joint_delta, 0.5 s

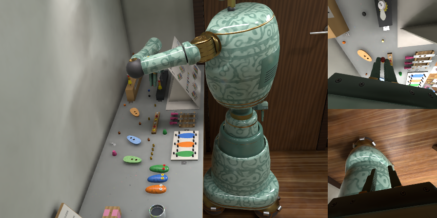R joints 6 35 -78 44 -81 27 -156, 52 -325 470, -23 30 -93, -80 -60 1, 30. L joints 84 51 -88 119 122 -127 37, 397 263 947, -7 26 -96, -97 -23 0, 11. Torso joints 341. Base. Camera -776 1351 1866, 59 -58 -56, -75 -66 -11

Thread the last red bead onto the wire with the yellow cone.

R500501500501500499501500 L603308448309619520685489 B500500500
